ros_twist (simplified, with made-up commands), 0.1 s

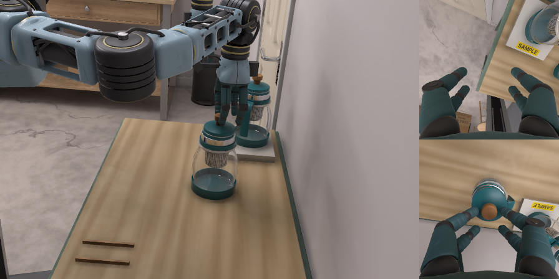R 510 -252 1054, 0 0 -100, 11 99 0, 34, tips 19 -25 131, 19 25 131, -19 25 131, -19 -24 131. L 531 120 1073, 0 0 -100, 6 -100 0, 72, tips 19 44 131, 19 -44 131, -19 -44 131, -19 44 131. Base. Camera 198 -1146 1474, 26 85 -46, 96 -25 7

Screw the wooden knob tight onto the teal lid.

right_twist: {linear: {x: -0.007, y: -0.001, z: 0.006}, angular: {x: 0.00, y: 0.01, z: 0.34}}
right_gripper: {position: 0.034}
right_thumb: {thumb_x: 0.000, thumb_y: 0.000, thumb_z: 0.000}
right_index: {index_x: 0.000, index_y: 0.000, index_z: 0.000}
right_middle: {middle_x: 0.000, middle_y: 0.000, middle_z: 0.000}
right_ring: {ring_x: 0.000, ring_y: 0.000, ring_z: 0.000}
left_twist: {linear: {x: 0.000, y: 0.000, z: 0.000}, angular: {x: 0.00, y: 0.00, z: 0.00}}
left_gripper: {position: 0.072}
left_thumb: {thumb_x: 0.000, thumb_y: 0.000, thumb_z: 0.000}
left_index: {index_x: 0.000, index_y: 0.000, index_z: 0.000}
left_middle: {middle_x: 0.000, middle_y: 0.000, middle_z: 0.000}
left_ring: {ring_x: 0.000, ring_y: 0.000, ring_z: 0.000}
cmd_vel: {linear: {x: 0.000, y: 0.000}, angular: {z: 0.00}}
